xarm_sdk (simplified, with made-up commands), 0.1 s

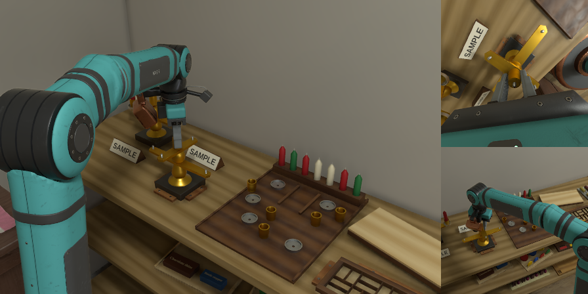R 604 339 151, 0 0 -100, -58 -82 0, 26. Camera -79 -537 782, 60 62 -51, 71 -70 -2
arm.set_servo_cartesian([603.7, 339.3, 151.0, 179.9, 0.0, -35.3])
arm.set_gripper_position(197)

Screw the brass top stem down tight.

arm.set_servo_cartesian([603.9, 339.4, 150.6, 179.9, -0.1, -69.3])
arm.set_gripper_position(0)
